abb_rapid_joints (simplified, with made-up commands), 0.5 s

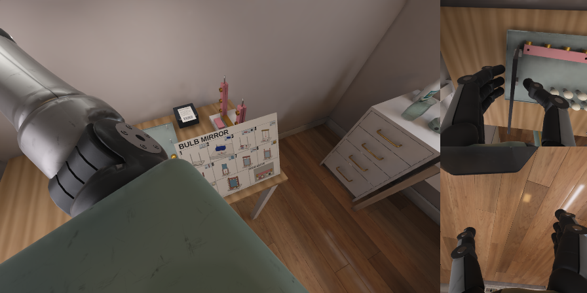R joints 10 26 -115 39 -2 -18 111, 92 -351 371, 0 -12 -99, 100 4 -1, 126, tips 0 -79 143, 23 77 145, 0 78 144, -23 78 145. L joints 34 111 -140 51 16 52 -113, -132 873 949, -8 3 -100, 94 -34 -9, 33, tips 0 26 145, 23 -24 147, 0 -24 147, -23 -24 147. Torso joints 766. Base. Head 49 53. Camera 99 59 1485, 40 45 -80, 75 -66 0
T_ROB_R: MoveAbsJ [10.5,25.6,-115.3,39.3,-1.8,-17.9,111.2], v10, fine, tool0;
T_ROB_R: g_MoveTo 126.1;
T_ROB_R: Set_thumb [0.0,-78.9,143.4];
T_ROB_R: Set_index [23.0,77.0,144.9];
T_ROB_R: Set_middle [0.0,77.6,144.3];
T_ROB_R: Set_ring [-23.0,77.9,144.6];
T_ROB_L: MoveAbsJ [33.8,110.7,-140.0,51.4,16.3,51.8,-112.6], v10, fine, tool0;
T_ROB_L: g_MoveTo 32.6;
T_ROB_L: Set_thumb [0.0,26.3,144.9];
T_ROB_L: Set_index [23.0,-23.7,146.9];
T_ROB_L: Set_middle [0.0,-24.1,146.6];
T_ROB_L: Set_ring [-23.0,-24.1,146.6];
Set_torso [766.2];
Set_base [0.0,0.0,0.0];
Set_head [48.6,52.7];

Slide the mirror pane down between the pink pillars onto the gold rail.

T_ROB_R: Set_thumb [0.0,-79.5,142.6];
T_ROB_R: Set_index [23.0,76.9,145.2];
T_ROB_R: Set_middle [0.0,77.7,144.3];
T_ROB_L: MoveAbsJ [33.6,110.8,-139.9,51.6,16.4,51.7,-112.6], v10, fine, tool0;
T_ROB_L: g_MoveTo 15.2;
T_ROB_L: Set_thumb [0.0,17.2,144.9];
T_ROB_L: Set_index [23.0,-12.6,146.9];
T_ROB_L: Set_middle [0.0,-14.8,146.6];
T_ROB_L: Set_ring [-23.0,-14.8,146.6];
Set_base [-0.1,0.1,0.0];
